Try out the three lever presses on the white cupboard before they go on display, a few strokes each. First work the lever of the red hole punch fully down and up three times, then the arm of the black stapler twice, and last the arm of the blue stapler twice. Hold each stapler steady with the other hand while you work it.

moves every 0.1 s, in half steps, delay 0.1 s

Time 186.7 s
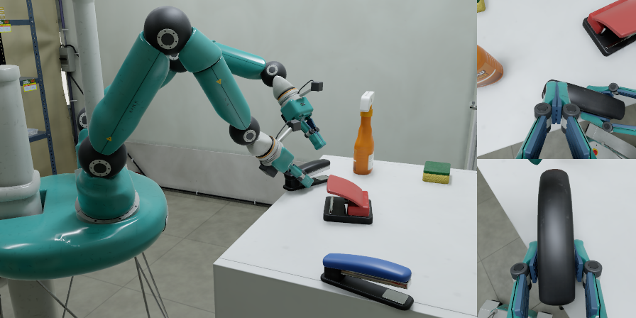C517 R539599527563567539553500415037e466503480 L554578537548573452430500429000e458524588

hold
hold
hold
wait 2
L500516500
L501536502
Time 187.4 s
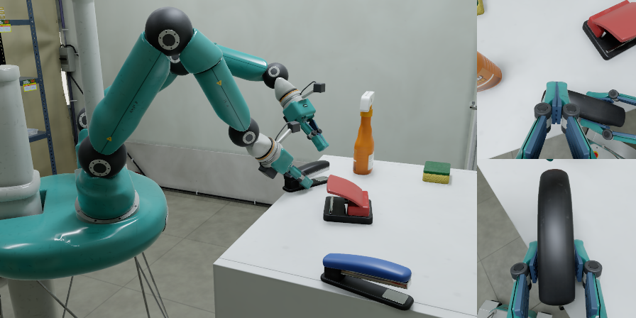C517 R539599527563567539552500415037e466503480 L554580537549573452430500429000e458525587

L503548503
R499498498 L505546503
L502538501
L500540500501500502500
L500540500
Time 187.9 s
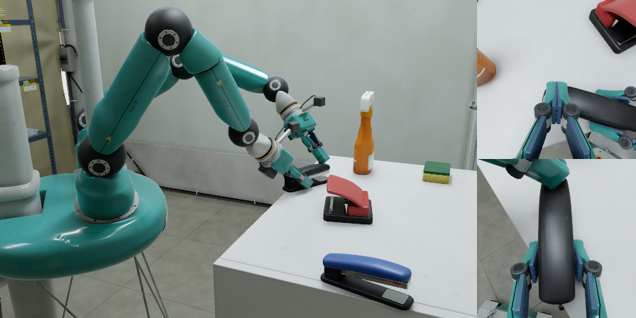C517 R539599527564567539553499415037e466503480 L555588538550572451430500429000e460528588

L498540499
L498538499
L497536497
hold
hold
L497516497
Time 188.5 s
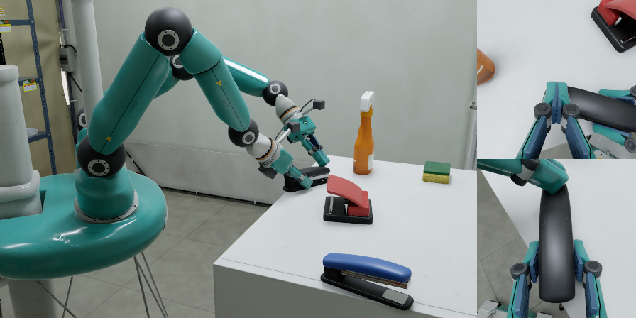C517 R539599527564567539553499415037e466503480 L555590538551571451430501428000e461529588

L497496497
L495478495
L493470496
L495476497
L499486498
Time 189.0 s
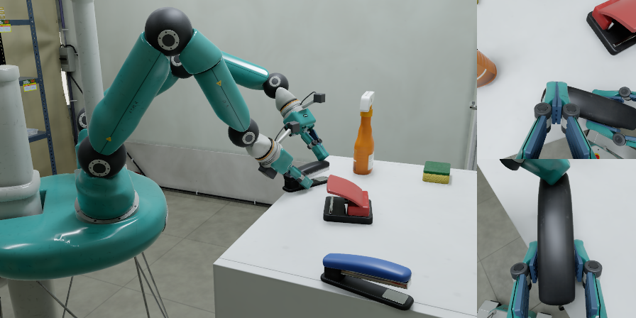C517 R539599527563567539553500415037e466503480 L554584537548573452430500429000e459526588

L502514501
L505538503
L502542501
R500498500 L502542499
L499542498
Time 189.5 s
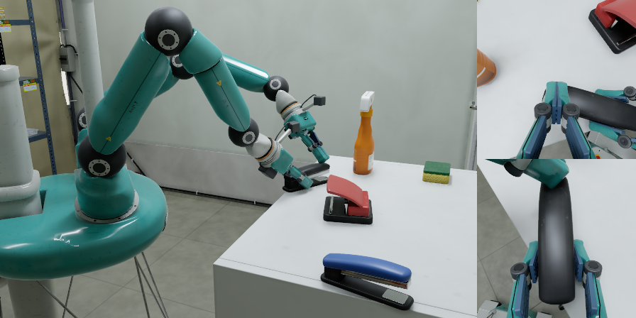C517 R539599527564567539553499415037e466503480 L555588538550572451430500429000e460528588

L498540499
L497538497
hold
L497518497
L497496497
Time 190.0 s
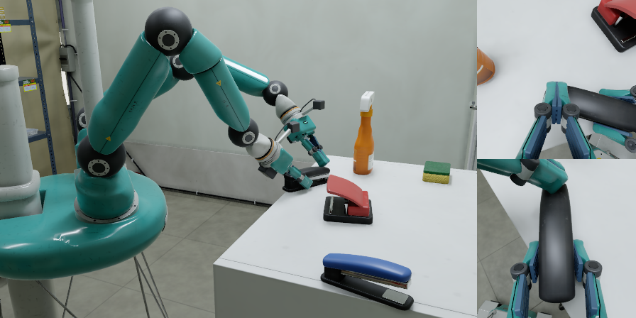C517 R539599527564567539552499415037e466503480 L555590538551571451430501428000e461528588

L495474495
L493462496
L495458497
L499454498
L499472498
